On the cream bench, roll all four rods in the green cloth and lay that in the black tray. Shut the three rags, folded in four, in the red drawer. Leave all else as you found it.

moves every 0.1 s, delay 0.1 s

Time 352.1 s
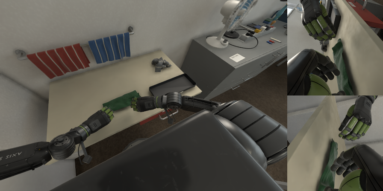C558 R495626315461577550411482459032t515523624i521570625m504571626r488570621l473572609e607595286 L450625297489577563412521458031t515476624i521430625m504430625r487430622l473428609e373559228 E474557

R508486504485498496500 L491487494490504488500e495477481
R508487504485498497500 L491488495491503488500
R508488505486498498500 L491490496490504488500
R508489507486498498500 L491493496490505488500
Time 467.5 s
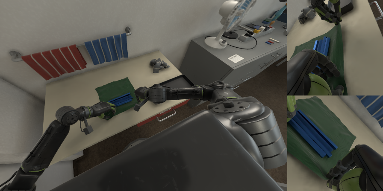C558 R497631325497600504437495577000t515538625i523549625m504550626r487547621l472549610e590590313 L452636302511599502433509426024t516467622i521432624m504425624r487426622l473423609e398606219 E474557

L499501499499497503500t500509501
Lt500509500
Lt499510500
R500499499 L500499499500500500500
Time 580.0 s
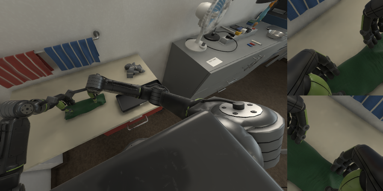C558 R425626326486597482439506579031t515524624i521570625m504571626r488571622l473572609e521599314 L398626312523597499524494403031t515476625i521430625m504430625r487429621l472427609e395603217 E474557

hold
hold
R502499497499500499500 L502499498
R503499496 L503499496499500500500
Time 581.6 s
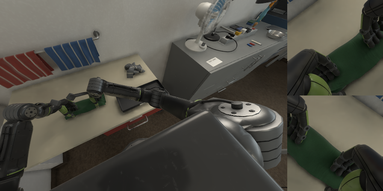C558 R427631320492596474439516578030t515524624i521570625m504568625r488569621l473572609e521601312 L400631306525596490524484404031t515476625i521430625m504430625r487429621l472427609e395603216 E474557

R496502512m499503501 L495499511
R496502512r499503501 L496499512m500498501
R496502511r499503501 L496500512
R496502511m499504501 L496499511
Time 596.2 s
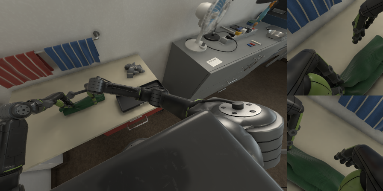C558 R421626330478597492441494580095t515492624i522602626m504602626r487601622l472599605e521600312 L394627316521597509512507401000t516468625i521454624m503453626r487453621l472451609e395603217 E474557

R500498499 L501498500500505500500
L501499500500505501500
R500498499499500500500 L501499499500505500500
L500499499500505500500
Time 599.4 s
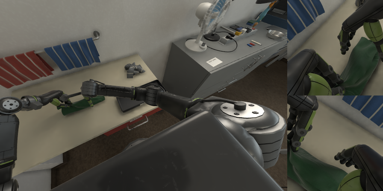C558 R415630328480597491444496583093t515493624i521601626m504601625r487601622l472599605e516596313 L394623316523597504486507401000t516468625i521454624m503453626r487453621l472451609e392599221 E474557

R498507498e497496501 L502493499
R499507498e498496502 L501493500
R500507499e499497502 L501494500t501479492i498510495m502506496
R501506500e499497503 L502494500t501475491i498512495m502507496
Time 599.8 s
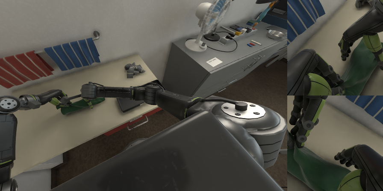C558 R414633327480597491444496583093t515493624i521601626m504601625r487601622l472599605e515595314 L394621316523597504486507401000t516468625i521454624m503453626r487453621l472451609e391598221 E474557

R501504500e499496503 L502495500t502472489i498514494
R501503500e499496503 Lt503469487i500516492m501508495
Re499497502 Lt503467484i498518491m500509494
L501498499t503465483i497519490m500510493
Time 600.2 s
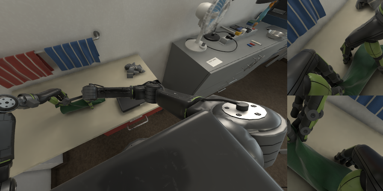C558 R413636327479597491444496583093t515493624i521601626m504601625r487601622l472599605e515593315 L394620317523597504486507401000t516467625i521453625m506453626r487453621l472451609e391598221 E474557

Lm497510494
hold
hold
hold
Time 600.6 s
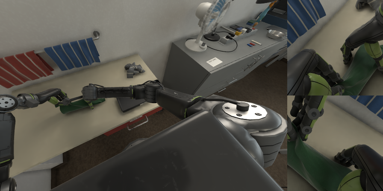C558 R413636327480597491444496583093t515492624i521601626m504601625r487601622l472599605e515593315 L394619316523597504486507401000t516466624i521452625m504452626r487453621l472451609e391598221 E474557

Lm500511494
hold
hold
hold
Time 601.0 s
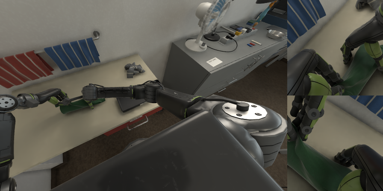C558 R413636327480597491444496583093t515492624i521601626m504601625r487601622l472599605e515593315 L394619316523597504486507401000t516466624i521452625m505452626r487453621l472451609e391598221 E474557

hold
hold
L502497499
L502495500
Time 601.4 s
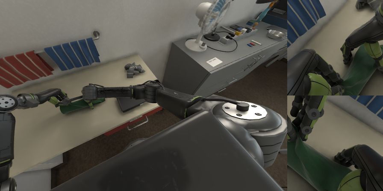C558 R413636327480597491444496583093t515492624i521601626m504601625r487601622l472599605e515593315 L394619316523597504486507401000t516466624i521452625m505453626r487453621l472451609e391598221 E474557

L502493500
L502493500
L502492500
L502491500
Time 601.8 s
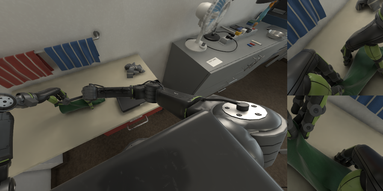C558 R413636327480597491444496583093t515492624i521601626m504601625r487601622l472599605e515593315 L395618317523597503486507401000t516466624i521452625m505453626r487453621l472451609e391597222 E474557

L502491500
L502492500
L502492500
L502493500
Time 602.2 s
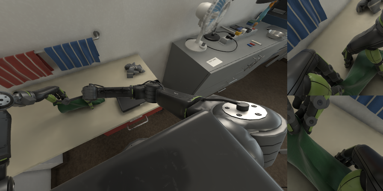C558 R413636327480597491444496583093t515492624i521601626m504601625r487601622l472599605e515593315 L395615317523597504486507401000t516466624i521452625m505453626r487453621l472451609e390596223 E474557

L502494500
L502494500
L501495500
L501496500
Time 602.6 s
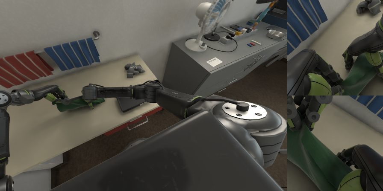C558 R413636327480597491444496583093t515492624i521601626m504601625r487601622l472599605e515593315 L395613317523597504486507401000t516466624i521452625m505453626r487453621l472451609e390596223 E474557

hold
hold
hold
Rt500504500i500496500m500494501r500496500l500495502
Re499494504
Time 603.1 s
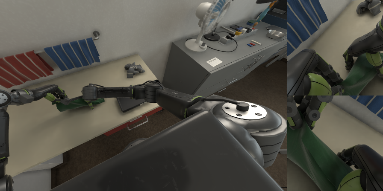C558 R413636327480597491444496583093t515493624i521601626m504601625r487601622l472599605e515593315 L395612317523597504486507401000t516466624i521452625m505453626r487453621l472451609e390596224 E474557

Rt500504500i500496500r500496500l500495502
Rt500504500i500497500m500496500r500496500l500494502e499493504
R501499499t500504500i500497500m500496500r500496500l499495501
Rt500504500i500497500m500496500r500496500l499496500
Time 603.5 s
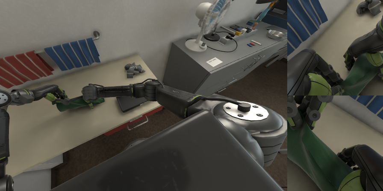C558 R413636327480597491444496583081t515498625i521595626m504594626r488596622l473588610e515591317 L395613317523597504486507401000t516466624i521452625m505453626r487453621l472451609e390596224 E474557

Rt500503500i500497500m500495500r500495500l499500499e499497502
Rt500504500i500497500m500495500r500495500
Rt500504500i500497500m500495500r500495500l499503498e498494504
Ri500497500m500495500r500495500l499503498
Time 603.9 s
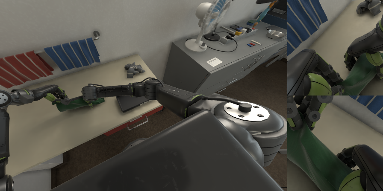C558 R413636327480597491444496583072t515503625i521592626m504588626r488590622l473583611e515589318 L395613317523597504486507401000t516466624i521452625m505453626r487453621l472451609e390596224 E474557

R500498500t500504500i500497500m500495500r500495500l499508498
R500499500500500501500t500504500i500497500m500495500r500495500
Ri500497500m500494500r500495500
Rt500504500i500497500m500494500r500495500
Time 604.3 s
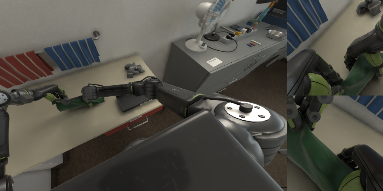C558 R413636327479597491444496583064t515506625i521588626m504582626r488584622l473589609e514588318 L395612317523597504486507401000t516466624i521452625m505453626r487453621l472451609e390596224 E474557

Rt500504500i500497500m500494500r500495500
Rt500504500i500497500m500494500r500495500
Rt500504500i500497500m500494500r500495500
R501499500t500504500i500497500m500494500r500495500
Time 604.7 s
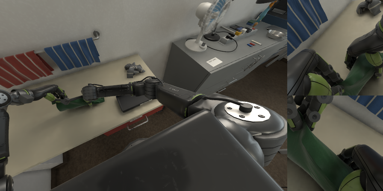C558 R413636327479597491444496583055t515510625i521584626m504575626r488578622l472591609e514588318 L395612317523597504486507401000t516466624i521452625m505453626r487453621l472451609e390596224 E474557

Rt500504500i500496500m500494500r500495500
Rt500504500i500496500m500494500r500495500
Rt499504500i500496500m500494500r500495500
R500499499501500500500t499504500i500495500m500494500r500495500
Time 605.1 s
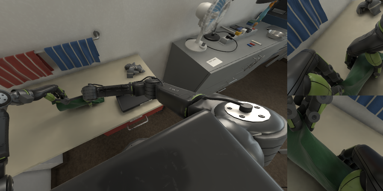C558 R413636327479597491444496583046t516514625i521580626m504569626r488572622l472591609e514588318 L395612317523597504486507401000t516466624i521452625m505453626r487453621l472451609e390596224 E474557

Rt500505500i500495500m500494500r500494500
Rt500505500i500494500m500494500r500494500
R501499500t500505499i500494499m500493499r500494500
Rt500505500i500493500m500493499r500494500e499497501
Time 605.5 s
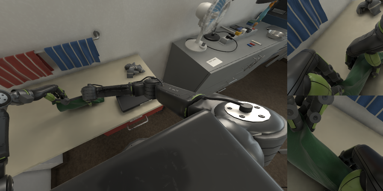C558 R412636327479597492444495583035t515518625i521574626m504563626r488565622l472591609e514588318 L395612317523597504486507401000t516466624i521452625m505453626r487453621l472451609e390596224 E474557

Rt500505500i500494500m500493499r500494500
Ri500495500m500493499r500494500
Rt500501500i500494500m500492499r500494499
Ri500494500m500497499r500493499
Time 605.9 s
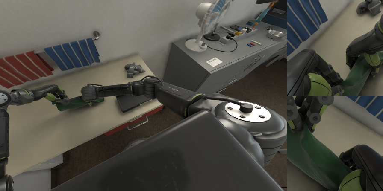C558 R412636327479597492444495583031t515518625i521567626m503561627r488560622l472591609e514587319 L395613317523597504486507401000t516466624i521452625m505453626r487453621l472451609e390596224 E474557

Ri500494500r500493499
Ri500494499m501499498
Ri500493499r500493499
Ri500493499r500493499
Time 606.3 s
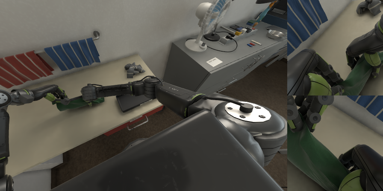C558 R412636327479597492444495583030t515515625i521562626m504559626r487555622l472591609e514587319 L395613317523597503486507401000t516466624i521452625m505453626r487453621l472451609e390596224 E474557

R501499499r500493499
Ri500493499r501493499
Rt500508499i500497499r501500499
Rt500515498i500493498m500498500
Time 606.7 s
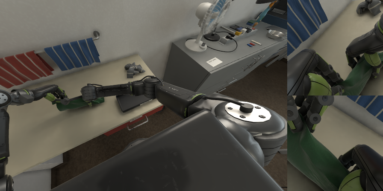C558 R412635327479597492444495583031t516512625i521559626m504558625r487552623l472591609e514587319 L395613317523597504486507401000t516466624i521452625m505453626r487453621l472451609e390596224 E474557

Rt500522496i499490496m500497499l501499500
Rt501524496i499488496m500496499r500498499
Rt501520496i499489496m500496498r500497499
Rt501513497i500491497m500496499l500498500
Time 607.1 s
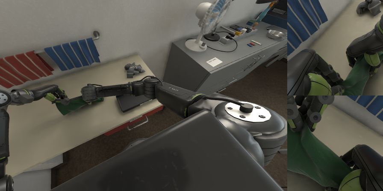C558 R412636327479597492444495583011t516529623i521554625m504555624r487553622l472589609e514587318 L395613317523597504486507401000t516466624i521452625m505453626r487453621l472451609e390596224 E474557

Ri500491497m500497499
Rt500508498m500497500
Rt500508498i499492498r500499500l500498500
Rm500498500
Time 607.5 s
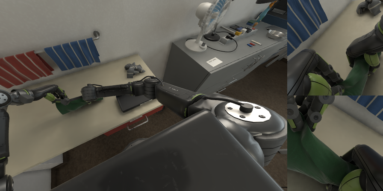C558 R412636327479597492444495583004t516532622i522552624m504552623r488551621l472587609e514587318 L395612317523597503486507401000t516466624i521452625m505453626r487453621l472451609e390596224 E474557

Rt501509498i499491498m500498500
Rt501507499i499492498l500499500
Rt500504499i499494498l500499500
Rt500502501i499495499m500499501
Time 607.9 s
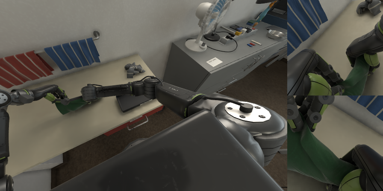C558 R412636327479597492444495583002t516533623i521550625m504550624r488550621l472585609e514588318 L395613317523597503486507401000t516466624i521452625m505453626r487453621l472451609e390596224 E474557

Rt500502500l500499500
Rm500499500
Rt500506499i500494498m500498500l500499500
hold
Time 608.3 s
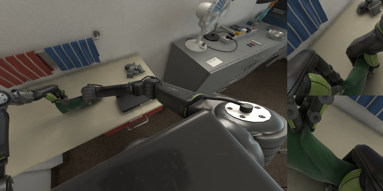C558 R412636327479597492444495583004t515530624i521550625m504549624r488550621l472584609e514588318 L395613317523597503486507401000t516466624i521452625m505453626r487453621l472451609e390596224 E474557

Rl500499500
Rm500499500
Ri499494498
Rm500499500l500499500
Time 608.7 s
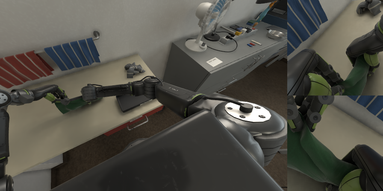C558 R412636327479597492444495583003t515530624i522549625m504548625r488550621l472583609e514588318 L395613317523597503486507401000t516466624i521452625m505453626r487453621l472451609e390596224 E474557

Rt501507499
hold
Rl500499500
R502497499m500499499
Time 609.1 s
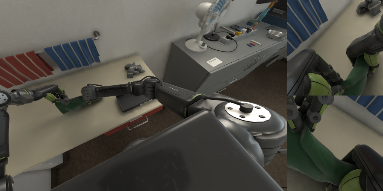C558 R412636327479597492444495583003t515530624i521549625m504548625r488550621l472582609e514587318 L395613317523597503486507401000t516466624i521452625m505453626r487453621l472451609e390596224 E474557

R502496499 L501497499
R501495500t501509498i499493497l500499500 L502496499
R501494500500501500500t501510497i499492497m500499499 L502495499
R501494499t501512497i499492497m500498500e497493503 L501495499
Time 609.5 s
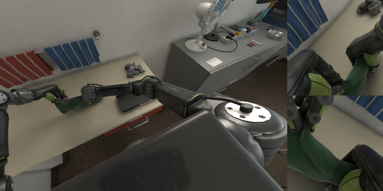C558 R412635327479597492444495583002t515531624i521548625m504547624r488550621l472581609e514587319 L395612317523597504486507401000t516466624i521452625m505453626r487453621l472451609e390596223 E474557

R501493499t501513496m500498499r500499500l500499500e497490505 L501494499
R501493500501500500500t501514496i499490496m500497499e497490505 L502494499
R502493500t501516495i498489495l500498500e497492504 L502495499
R502493499r500499500 L501495499
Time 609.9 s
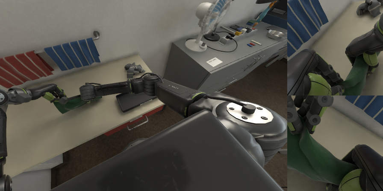C558 R412633327479597493445494583000t515532624i522548625m504547624r488549621l472580609e513584320 L395610317523597503486507401000t516466624i521452625m505453626r487453621l472451609e389595224 E474557

R501494499500500499500m501496498 L501495499
R501494500l500498500 L502496499
R501495500500501500500r500499500 L502496499
R502496499m500496498
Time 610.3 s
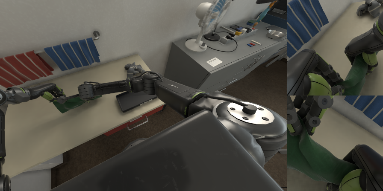C558 R412631327480598493445495584000t515532623i519547624m505547625r487549621l472578609e513582321 L396609317523597504486507401000t516466624i521452625m505453626r487453621l472451609e389595224 E474557

R501497499l501498500
Rr500499499 L501498500
hold
Rl500499500
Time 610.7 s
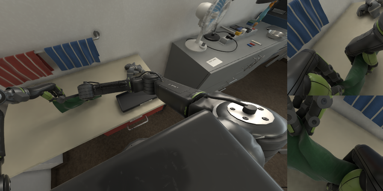C558 R412631327480598493446495584000t515533623i519548625m504547625r488547621l473576609e513582321 L395608317523597504486507401000t516466624i521452625m505453626r487453621l472451609e389594224 E474557

hold
Rl500499500
Rl500499500
hold
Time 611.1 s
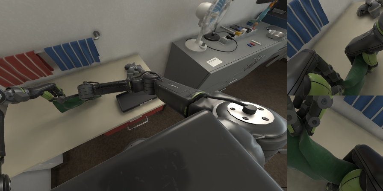C558 R412631327480598493446495584000t515533623i519548625m504547625r488547620l473575609e513582321 L395608317523597503486507401000t516466624i521452625m505453626r487453621l472451609e389594224 E474557

Rl500499500
hold
Rl500499500
hold
